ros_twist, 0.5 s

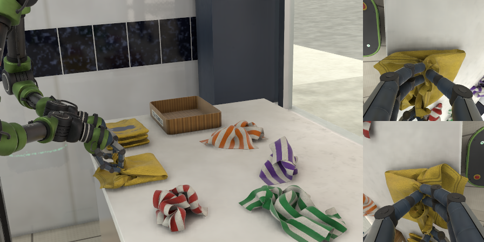R 317 -107 65, 47 10 -88, -88 9 -46, 0, tips 0 -9 145, 12 3 146, -12 3 146. L 317 12 65, 47 -9 -88, 88 8 46, 0, tips 0 12 147, 12 -5 147, -12 -4 147. Base. Camera 137 -1485 644, 27 91 -30, 95 -30 -5

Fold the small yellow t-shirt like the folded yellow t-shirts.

right_twist: {linear: {x: -0.020, y: -0.004, z: -0.021}, angular: {x: -0.01, y: 0.05, z: 0.00}}
right_gripper: {position: 0.000}
right_thumb: {thumb_x: 0.000, thumb_y: 0.000, thumb_z: 0.000}
right_index: {index_x: 0.000, index_y: 0.000, index_z: 0.000}
right_middle: {middle_x: 0.000, middle_y: 0.000, middle_z: 0.000}
left_twist: {linear: {x: -0.020, y: -0.001, z: -0.021}, angular: {x: 0.00, y: 0.04, z: 0.00}}
left_gripper: {position: 0.000}
left_thumb: {thumb_x: 0.000, thumb_y: 0.000, thumb_z: 0.000}
left_index: {index_x: 0.000, index_y: 0.000, index_z: 0.000}
left_middle: {middle_x: 0.000, middle_y: 0.000, middle_z: 0.000}
cmd_vel: {linear: {x: 0.000, y: 0.000}, angular: {z: 0.000}}
